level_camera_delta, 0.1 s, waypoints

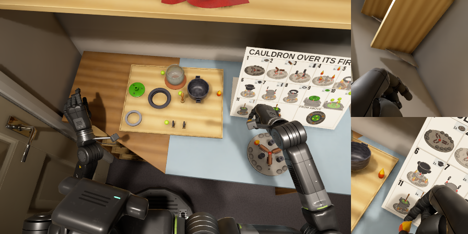R 249 830 312, -24 97 4, 14 0 99, 5, tips 15 32 124, 16 59 126, 6 45 63, -10 43 56, -22 42 51. L -388 774 405, -25 24 94, 9 97 -23, 22, tips 15 -21 124, 15 -72 125, 7 -43 74, -10 -40 66, -22 -39 60. Base. Camera 927, -4 93 37, 100 4 0

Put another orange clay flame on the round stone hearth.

R590510450500500500495t502513496i502488496m500500500r500500500l500500500 L499501501499500500501t500499500i500500500m500500500r500500499l501500499 B500500500
